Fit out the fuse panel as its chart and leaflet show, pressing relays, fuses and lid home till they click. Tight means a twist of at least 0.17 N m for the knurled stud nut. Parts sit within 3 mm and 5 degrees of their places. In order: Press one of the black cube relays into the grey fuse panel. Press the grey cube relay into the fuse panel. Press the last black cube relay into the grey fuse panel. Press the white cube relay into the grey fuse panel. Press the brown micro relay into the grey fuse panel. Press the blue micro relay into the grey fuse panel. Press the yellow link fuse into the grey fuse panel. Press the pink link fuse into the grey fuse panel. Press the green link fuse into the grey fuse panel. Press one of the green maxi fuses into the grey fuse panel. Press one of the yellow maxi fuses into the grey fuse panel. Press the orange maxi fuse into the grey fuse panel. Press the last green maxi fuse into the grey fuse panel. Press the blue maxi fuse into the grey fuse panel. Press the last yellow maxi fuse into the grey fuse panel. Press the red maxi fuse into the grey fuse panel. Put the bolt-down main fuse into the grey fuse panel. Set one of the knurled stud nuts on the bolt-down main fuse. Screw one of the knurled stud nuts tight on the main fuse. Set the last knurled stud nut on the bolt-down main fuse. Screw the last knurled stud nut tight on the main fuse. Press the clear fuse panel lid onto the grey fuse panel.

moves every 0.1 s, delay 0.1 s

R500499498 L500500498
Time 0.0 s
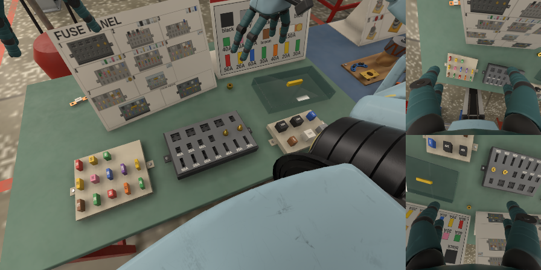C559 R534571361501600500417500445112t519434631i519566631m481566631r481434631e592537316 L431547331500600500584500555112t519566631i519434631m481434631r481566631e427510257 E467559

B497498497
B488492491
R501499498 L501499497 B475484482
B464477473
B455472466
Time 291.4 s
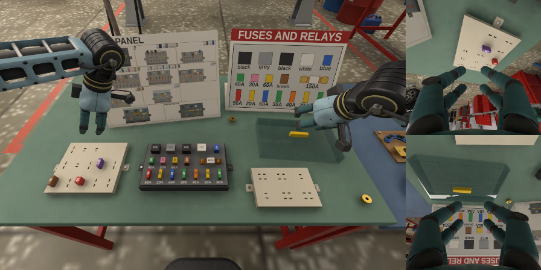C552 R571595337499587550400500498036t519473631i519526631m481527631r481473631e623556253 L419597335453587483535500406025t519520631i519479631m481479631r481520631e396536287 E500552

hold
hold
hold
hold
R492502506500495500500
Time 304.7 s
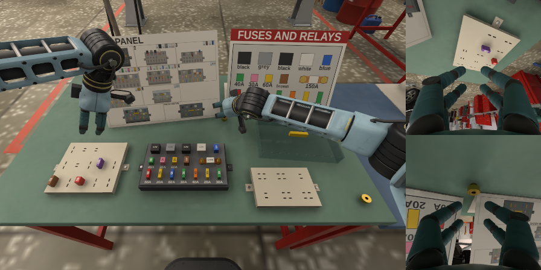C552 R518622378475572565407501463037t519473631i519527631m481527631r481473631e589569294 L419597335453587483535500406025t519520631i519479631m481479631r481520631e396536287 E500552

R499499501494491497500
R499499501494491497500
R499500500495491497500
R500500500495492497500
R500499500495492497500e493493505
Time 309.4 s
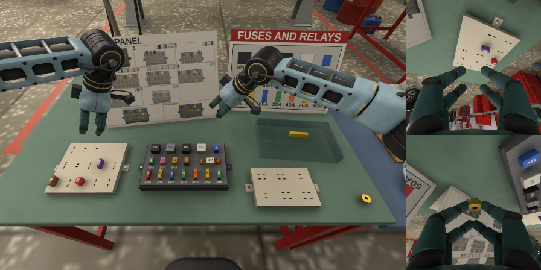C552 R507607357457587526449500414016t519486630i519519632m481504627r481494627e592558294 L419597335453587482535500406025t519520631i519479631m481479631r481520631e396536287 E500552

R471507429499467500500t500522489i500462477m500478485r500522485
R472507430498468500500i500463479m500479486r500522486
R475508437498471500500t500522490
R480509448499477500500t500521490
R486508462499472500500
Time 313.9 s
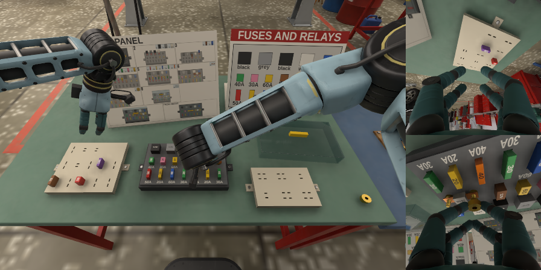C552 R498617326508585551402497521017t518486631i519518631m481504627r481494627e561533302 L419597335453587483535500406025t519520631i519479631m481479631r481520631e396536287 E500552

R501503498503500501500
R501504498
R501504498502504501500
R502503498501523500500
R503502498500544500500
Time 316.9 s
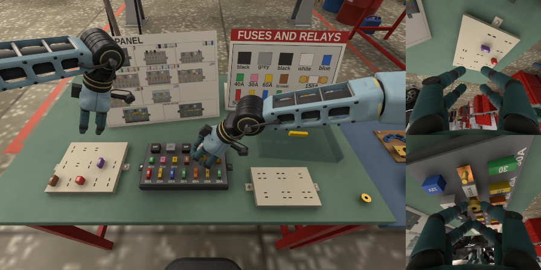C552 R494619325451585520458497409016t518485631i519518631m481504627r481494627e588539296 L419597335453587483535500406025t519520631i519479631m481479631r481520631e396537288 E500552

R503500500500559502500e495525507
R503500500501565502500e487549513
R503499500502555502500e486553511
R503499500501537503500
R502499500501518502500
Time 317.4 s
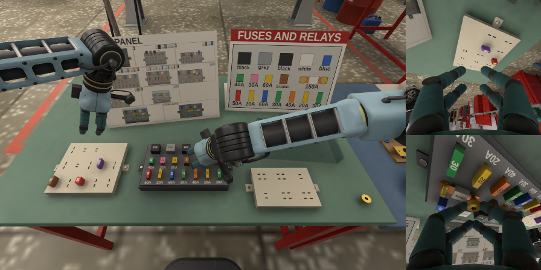C552 R495619326473584546411496454016t518485631i519517631m481504627r481494627e584553298 L419597335453587483535500406025t519520631i519479631m481479631r481520631e396536287 E500552

R501500499
hold
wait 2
Rt501516494i499474488m500485492r500515492
Rt500504499i500494498m500496498r500504498
Rt500498500i500502500m500502500r500498500
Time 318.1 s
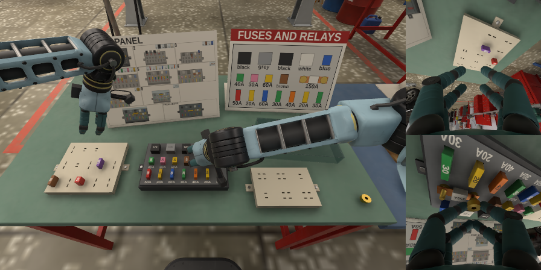C552 R496619326475584548409496459018t518484631i519518631m481504627r481493628e584555299 L419597335453587483535500406025t519520631i519479631m481479631r481520631e396536287 E500552

Rt500497500i500504500m500503500r500497500
Rt500494500i500506500m500509501r500492501
Rt501493500i500508500m500513502r500489502
Rt501493500i500503500m500513503r500489503
Rt501495499i500499500m500510502r500491502
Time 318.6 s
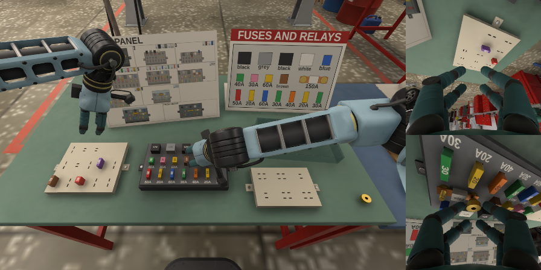C552 R496619326475584548409496460033t518476631i519526631m481516629r481483629e584555299 L419597335453587483535500406025t519520631i519479631m481479631r481520631e396536287 E500552

Rt501496499i500498500m500507501
R501499499m500504501r500496501e503505499
R500498499500493500500t500499500e508510496
R499498499499473499500t500501500
R498498498499452498500t500503501
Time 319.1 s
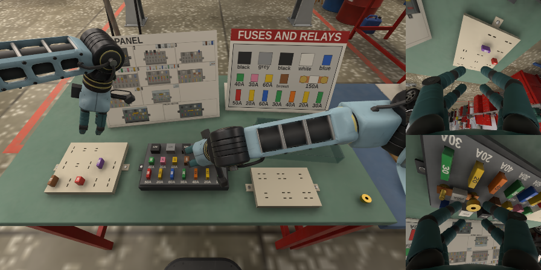C552 R495618326472584546412496453034t519473630i519524631m481523631r481477631e586556298 L419597335453587483535500406025t519520631i519479631m481479631r481520631e396536287 E500552

R497498497498436498500t500503501
R497498497499430498500
R497496497500428499500
R496497497500427499500
R497497495500426499500
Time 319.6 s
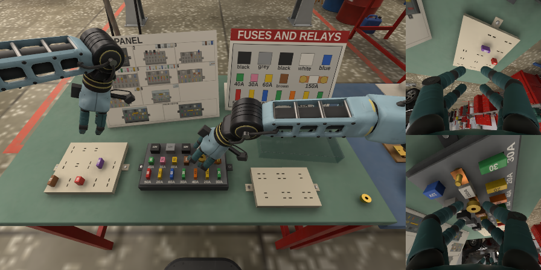C552 R494619324452587506484497401031t519476631i519524631m481523631r481477631e591554295 L419597335453587483535500406025t519520631i519479631m481479631r481520631e395536287 E500552

R497498493500426498500
R499498492501425499500
R501498492502425499500
R502499492502426499500
R504499493503426499500e444497514
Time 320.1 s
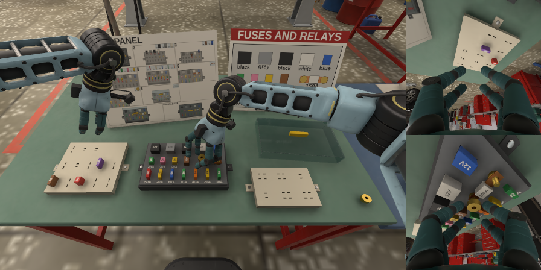C552 R494618320471589464575497434031t519476631i519524631m481523631r481477631e576559301 L419597335453587483535500406025t519520631i519479631m481479631r481520631e396536287 E500552

R505499494504426499500e444491511
R506499496504426499500e447487507
R507499498505426500500
R508500499504426500500
R508500501504426501500
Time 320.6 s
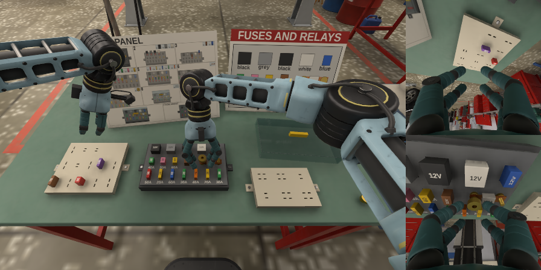C552 R497619319513591460596499529031t519476631i519524631m481523631r481477631e557555304 L419597335453587483535500406025t519520631i519479631m481479631r481520631e396536287 E500552

R508500502504426501500
R507499504503426502500
R506499505502427502500
R505500505501427502500
R503500506501427503500
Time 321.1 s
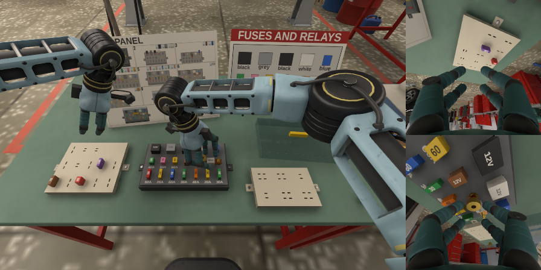C552 R500619322537593495516499599031t519476631i519524631m481523631r481477631e552551304 L419597335453587483535500406025t519520631i519479631m481479631r481520631e396536287 E500552

R502500506500426503500
R500499507499426503500
R499500506498426502500
R497501506497427502500
R496501505497427501500
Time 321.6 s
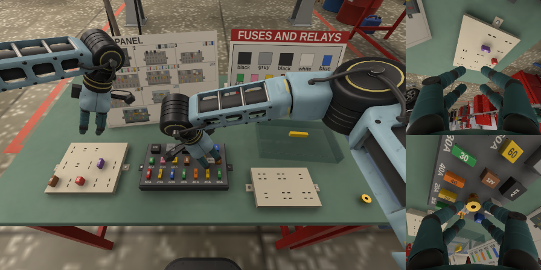C552 R500619325524594523432499573031t519476631i519524631m481523631r481477631e560546304 L419597335453587483535500406025t519520631i519479631m481479631r481520631e396536287 E500552

R495500503498434501500
R497500501499454500500
R498500500499475500500
R500500500
hold
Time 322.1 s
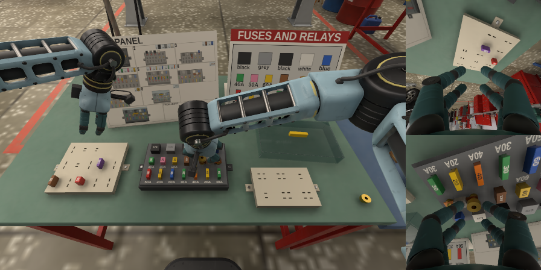C552 R498620327507595530402500521031t519476631i519524631m481523631r481477631e567545303 L419597335453587483535500406025t519520631i519479631m481479631r481520631e396537287 E500552

Rt499500500
hold
Rt499503500i500498500m500498500r500503500
Rt500507500i500494500m500494500r500506500
Rt500510497i500486496m500486496r500515495
Rt501520492i500471487m500471487r500530486
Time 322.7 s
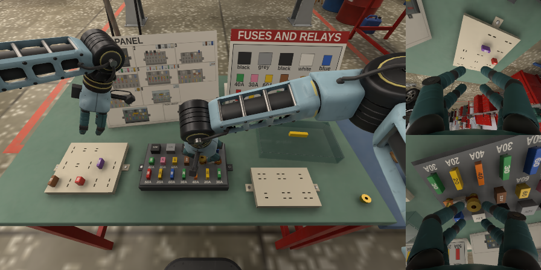C552 R498620327507595530402500521024t518480631i519520631m481520631r481480631e567545303 L419597335453587483535500406025t519520631i519479631m481479631r481520631e396536287 E500552

Rt500525487i500461477m500463477r500538477
Rt500522488i500465479m500473483r500526483
Rt500524489i500464479m500476485r500523486
R502499498500516500500t500524488i500463477m500476484r500523485
R504499497500538500500m500475484
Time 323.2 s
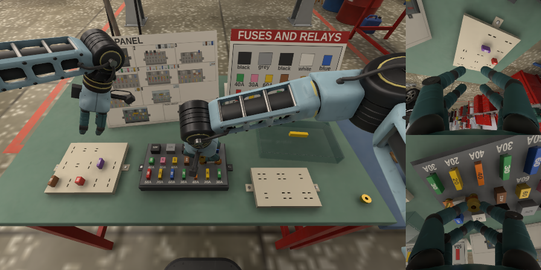C552 R498620327507595530402500521016t518484629i519517630m481505626r481495626e567545303 L419597335453587483535500406025t519520631i519479631m481479631r481520631e396536287 E500552

R506499495500558500500t500525488i500462476m500475483r500524483
R506499494500568500500t500526486i500460474m500473481r500526481
R505499492500572500500m500473480
R504499491501573500500
R503499491501573500500
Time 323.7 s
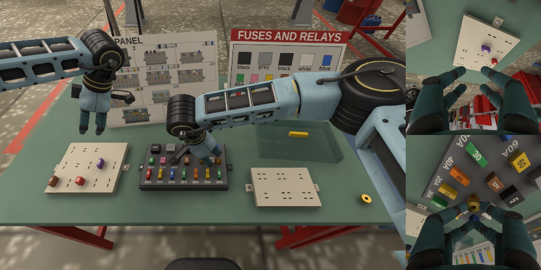C552 R500620325526595516447500585016t518484629i519516630m481505626r481496626e559549304 L419597335453587483535500406025t519520631i519479631m481479631r481520631e396536287 E500552

R501499490500573500500
R499499490500573500500e495509500 Le501501501
R498499491500573500500
R496499492500573500500
R495499493500573501500
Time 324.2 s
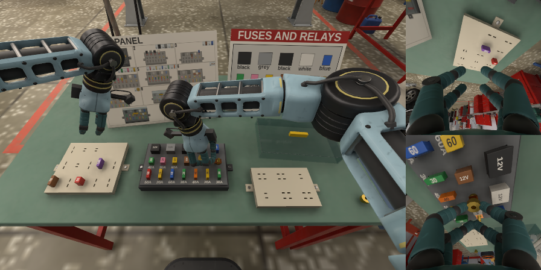C552 R500620321528595486543500590016t518484629i519517630m481505626r481496626e557552304 L419597335453587483535500406025t519520631i519479631m481479631r481520631e396537287 E500552

R494499494500574501500
R493499496500574501500
R492499497500574500500
R492500499500573500500
R492500501500573501500e529500496
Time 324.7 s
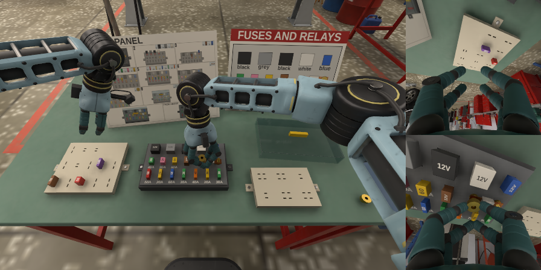C552 R497620319504595470599500511016t518484629i519517630m481505626r481496626e565555304 L419597335453587483535500406025t519520631i519479631m481479631r481520631e396537287 E500552

R493500502500573501500
R494500504499574501500
R495500505499574502500
R496500506499574502500
R498499507500573502500
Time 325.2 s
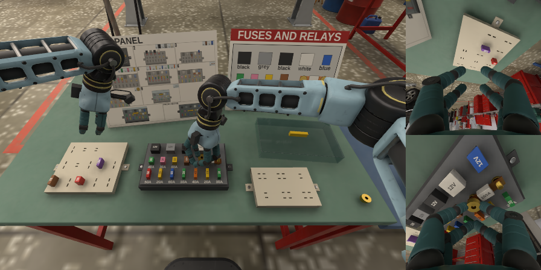C552 R493620320477595481562500422016t518485629i519517630m481505626r481496626e577553301 L419597335453587483535500406025t519520631i519479631m481479631r481520631e396537287 E500552

R499499507500573501500
R501499507500573501500
R502499507500573501500e501484499
R504499507500573501500e494483501
R505499506500574501500
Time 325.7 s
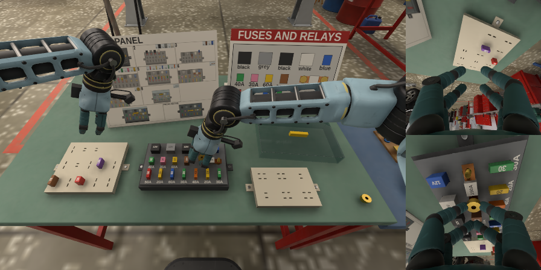C552 R493620324472595510467500406016t518485629i519517630m481505626r481496626e580548300 L419597335453587483535500406025t519520631i519479631m481479631r481520631e396537287 E500552

R507499505500573501500
R506499503500558501500
R504499501501536501500
Rt501526487i499460473
R502499498500506500500
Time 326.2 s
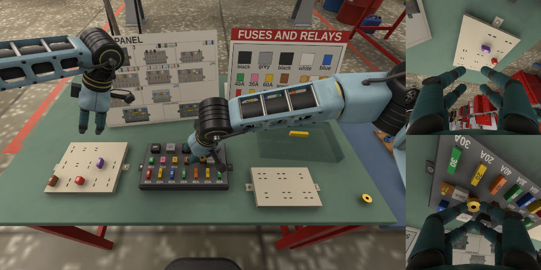C552 R495619327486595528410500457016t517484629i519517630m481505626r481496626e576545301 L419597335453587483535500406025t519520631i519479631m481479631r481520631e396536287 E500552

hold
hold
Rt501518492i499471485m500481488r500518489
Rt500504499i500493498m500495498r500505498
Rt500499500i500502500m500502500r500499500
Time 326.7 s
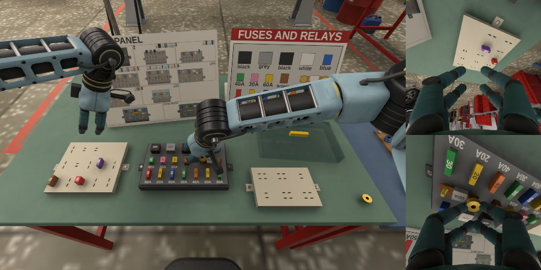C552 R495619326487595529409500459017t517484630i519517630m481506627r481495626e575545301 L419597335453587483535500406025t519520631i519479631m481479631r481520631e396536287 E500552

Rt500497500i500504500m500503500r500497500
Rt500496500i500504500m500504500r500496500
hold
Ri500501500
Rt501499500i500501500m500508502r500491502
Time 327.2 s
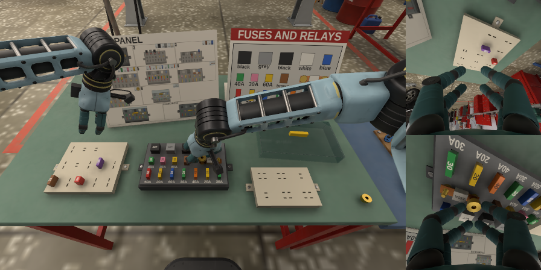C552 R495619326488595528409500460026t517479630i519522630m481510627r481491627e575545301 L419597335453587483535500406025t519520631i519479631m481479631r481520631e396536287 E500552

Rt502498500m500510503r500489503
Rt502498501i500501501m500510504r500489504
Rm500507503r500492503
Ri500501500m500504501
R500499499500493500500
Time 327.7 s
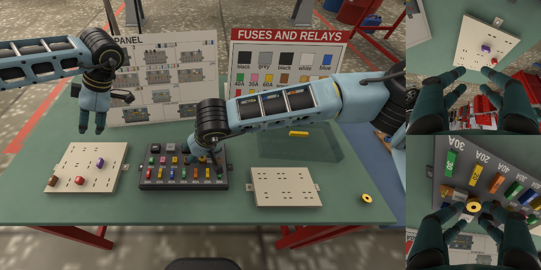C552 R495619326488595528409500460030t518477631i519523631m481521631r481478631e575545301 L419597335453587483535500406025t519520631i519479631m481479631r481520631e396536287 E500552

R498498497500473500500
R496497496500452500500m500501500e514502496
R495497494500436500500m500501500e517503495
R496498494500430500500r500499500e514506496
R497499493501428501500m500501500e508512498
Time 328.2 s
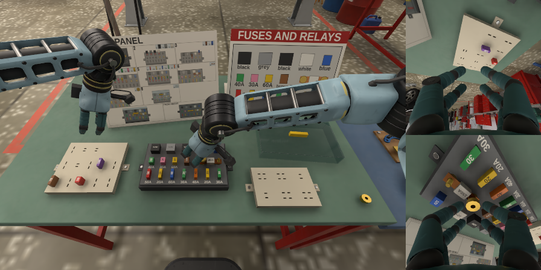C552 R493619325475595516447500415030t519477631i519523631m481523631r481477631e580546300 L419597335453587483535500406025t519520631i519479631m481479631r481520631e396537287 E500552

R498499492501427501500e502513500
R500499492501426501500
R501499491500426501500
R503500491500426500500
R504500491500426500500
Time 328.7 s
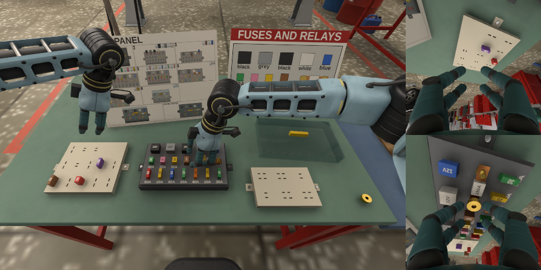C552 R493619321473595487543500410030t519477631i519523631m481523631r481477631e578551301 L419597335453587483535500406025t519520631i519479631m481479631r481520631e396536287 E500552

R505500492500426500500
R506500493500426500500
R507499495500426500500
R508499496500426500500
R509499498500427500500
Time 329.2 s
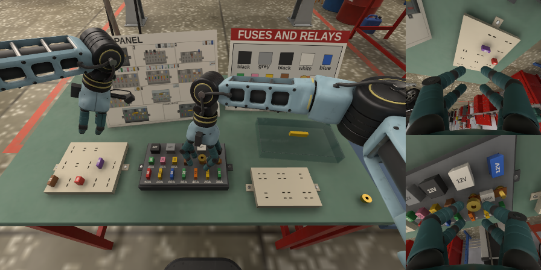C552 R496619319497595470599500490030t519477631i519523631m481523631r481477631e567554304 L419597335453587483535500406025t519520631i519479631m481479631r481520631e396536287 E500552

R509499500500427500500
R509499502500427500500
R508499503500426500500e479491501
R507500505501426499500
R506500505501426499500
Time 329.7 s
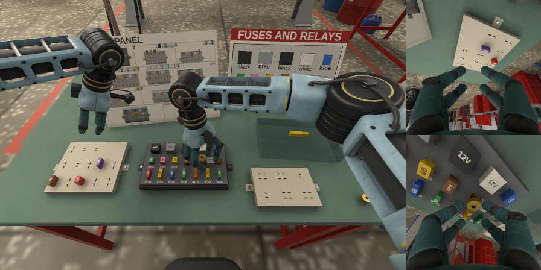C552 R500619320524595481562500579030t519477631i519523631m481523631r481477631e558552304 L419597335453587483535500406025t519520631i519479631m481479631r481520631e396536287 E500552

R504499506501427499500
R503499507500427499500
R501499507500427499500
R500500507500427499500
R497500506500427500500
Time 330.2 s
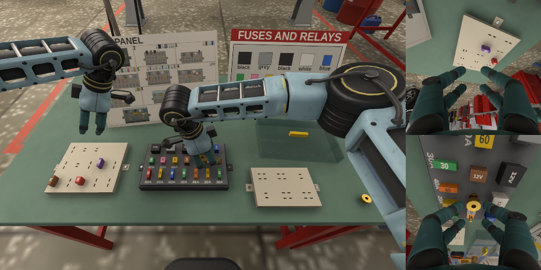C552 R501619324529595511466500594030t519477631i519523631m481523631r481477631e558548304 L419597335453587483535500406025t519520631i519479631m481479631r481520631e396537287 E500552

R496500506500427500500
R495500505500427500500
R495500503501433499500
R496500501501453499500
hold
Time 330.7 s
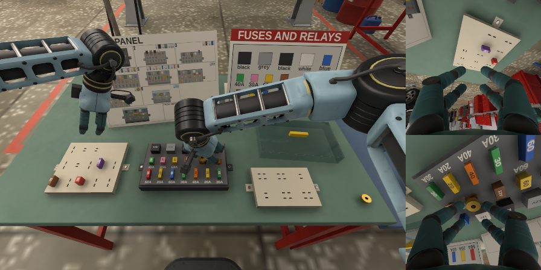C552 R498619327508595530403500525030t519477631i519523631m481523631r481477631e566545304 L419597335453587483535500406025t519520631i519479631m481479631r481520631e396537287 E500552

R500500500500491500500t500499500
hold
hold
Rt500501500i500499500m500498500r500502500
Rt500508500i500492500m500492500r500508500
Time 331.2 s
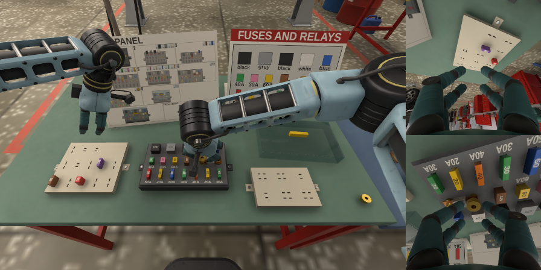C552 R498619327507595530402500521030t519477631i519523631m481523631r481477631e567545303 L419597335453587483535500406025t519520631i519479631m481479631r481520631e396537287 E500552

Rt500508497i500487496m500487496r500514496
Rt500519493i500472488m500472488r500528488
Rt500524487i500463477m500464478r500536477
Rt500522490i500466481m500474484r500526484
Rt500524489i500464479m500478486r500523485
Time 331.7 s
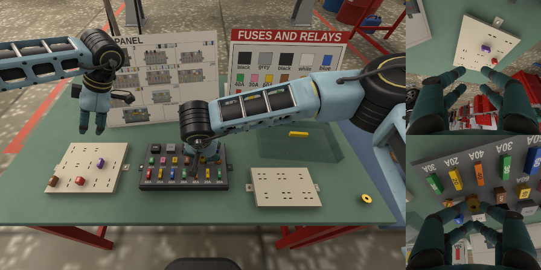C552 R498620327507595531402500521016t519484629i519517630m481505625r481495625e567545303 L419597335453587483535500406025t519520631i519479631m481479631r481520631e396537287 E500552

R503499498500516500500t500524488i500463477m500476484r500524484
R505499497500538500500t499525488i500462476m500475483r500525483
R506500495500557500500t499525487i500461474r500525482
R506500494500568501500i500460474m500474482r500526481
R506499493500572501500
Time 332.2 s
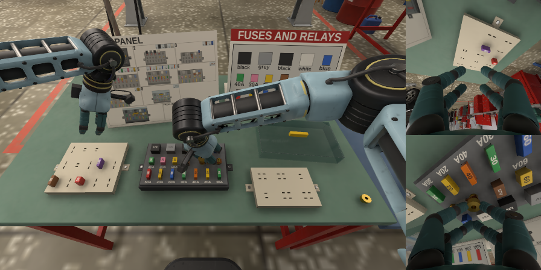C552 R500620325522595521431500573016t518484629i519517630m481505626r481495626e562547304 L419597335453587483535500406025t519520631i519479631m481479631r481520631e396537287 E500552

R505499492500573500500
R503499491500573500500
R502499491500573500500e489509501 Le501501501
R500500491500573500500
R499499491500573500500
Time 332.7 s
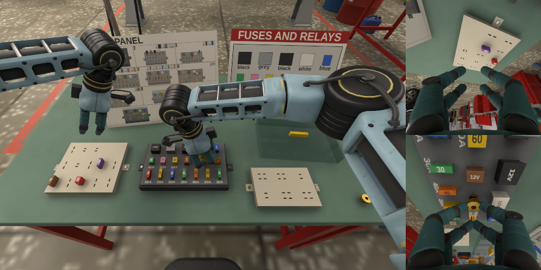C552 R501620322530595495515500599016t518484629i519517630m481505626r481495626e557551304 L419597335453587483535500406025t519520631i519479631m481479631r481520631e396537287 E500552

R497499492500574500500
R496500493500574500500
R495500494500574500500
R494499496500573500500
R493499498500573501500
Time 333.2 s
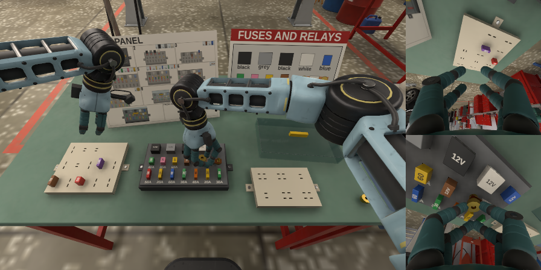C552 R498620319513595472592500540016t518484629i519516630m481505626r481495626e561555304 L419597335453587483535500406025t519520631i519479631m481479631r481520631e396537287 E500552

R493500499500573501500
R493500501500574501500e532499495
R493500502499574501500
R494500504499574501500
R495500506499573501500
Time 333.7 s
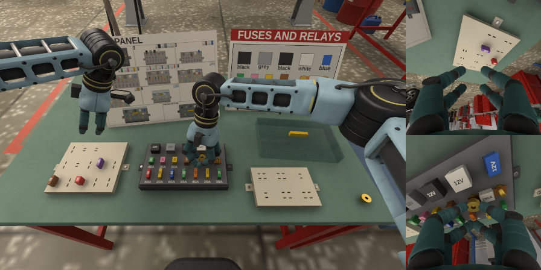C552 R494620320483595475583500444016t518484629i519516630m481505626r481495626e573554303 L419597335453587483535500406025t519520631i519479631m481479631r481520631e396537287 E500552

R496500507500573501500
R497499508500573502500t501526486i499461474m500474481
R499499508501573502500i499460474
R501499508500573502500i499460474
R503499508500573501500i498460473
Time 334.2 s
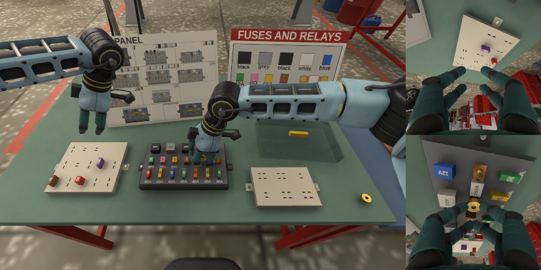C552 R493620323470595501496500400016t518485629i519517630m481505626r481495626e581550300 L419597335453587483535500406025t519520631i519479631m481479631r481520631e396537287 E500552

R504499507500573501500t501525487i498460473
R506499507500573500500i498460473
R507499506501573500500t500525487i498460473e480492506
R506499504501558500500i498460473e483492505
R505499502501536501500i498460473
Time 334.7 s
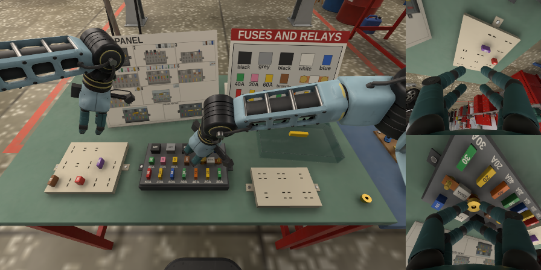C552 R495620327484595526415500447016t518485629i519517630m481505626r481495626e577546301 L419597335453587483535500406025t519520631i519479631m481479631r481520631e396537287 E500552

Ri498460473
Ri498460473
Ri498460473
Rt502525487i498460473
Rt501517492i498471485m500482489r500518489
Rt500504499i500493498m500496498r500505498
